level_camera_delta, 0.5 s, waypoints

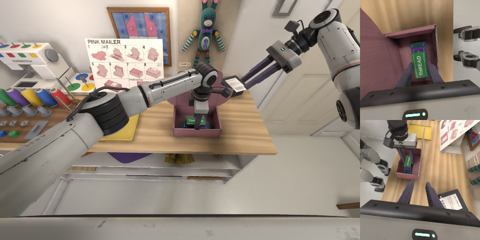R 282 340 467, -61 79 -1, 3 3 100, 40. L 79 492 379, 0 100 6, -3 6 -100, 44. Base. Head 0 52. Camera 550, 0 79 61, 100 0 0

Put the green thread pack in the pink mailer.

R500500500 L500508500501500500515 B500500500
